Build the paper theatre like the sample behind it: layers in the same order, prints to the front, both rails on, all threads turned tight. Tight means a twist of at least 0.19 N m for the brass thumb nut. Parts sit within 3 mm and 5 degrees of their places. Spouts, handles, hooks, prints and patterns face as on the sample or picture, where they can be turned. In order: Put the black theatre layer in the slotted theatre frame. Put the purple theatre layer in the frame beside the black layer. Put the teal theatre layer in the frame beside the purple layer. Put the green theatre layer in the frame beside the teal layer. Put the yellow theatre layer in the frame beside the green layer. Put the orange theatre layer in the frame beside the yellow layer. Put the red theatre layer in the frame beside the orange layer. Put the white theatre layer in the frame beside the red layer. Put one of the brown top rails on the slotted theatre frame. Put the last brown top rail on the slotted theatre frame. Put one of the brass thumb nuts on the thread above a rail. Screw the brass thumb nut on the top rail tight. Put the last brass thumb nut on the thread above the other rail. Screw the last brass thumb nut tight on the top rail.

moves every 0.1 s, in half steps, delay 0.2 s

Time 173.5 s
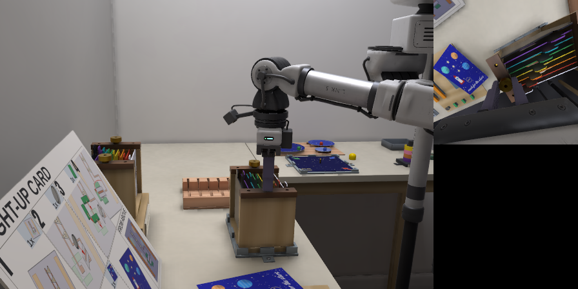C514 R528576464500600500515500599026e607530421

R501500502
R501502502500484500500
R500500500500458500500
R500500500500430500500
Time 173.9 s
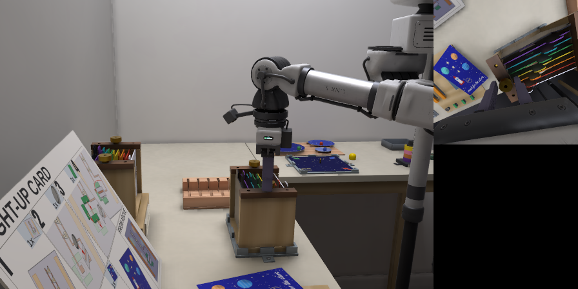C514 R528576464499600501514499599035e608530421

R502500499501406497500e500496500
R502500499501394497500
R500500500499390498500
R500502500499388498500
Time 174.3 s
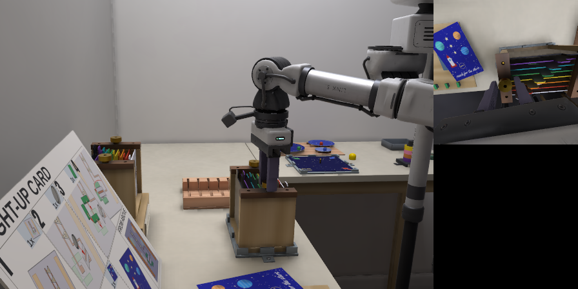C514 R528575464500600502458498591035e608529421

R498500501499388498500
R500500500499388498500
R500500500500388500500
R500500500500388500500
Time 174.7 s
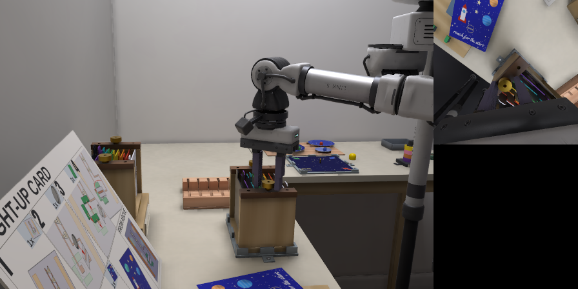C514 R528576464500600501405499530035e608525421

R500500500501388497500
R500500500501388497500
R500500500499388498500
R502498499499388498500
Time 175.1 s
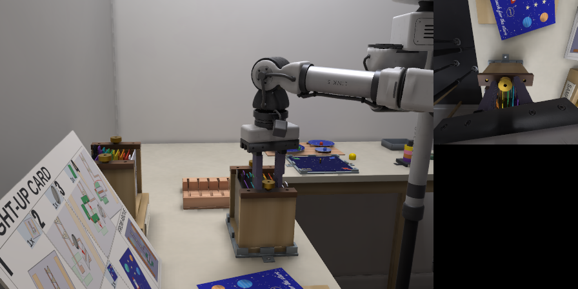C514 R528576464500600502414501449035e609521421

R500500500500388500500
R500500500499390498500
R500500500499390498500
R500500500499388498500e505480504
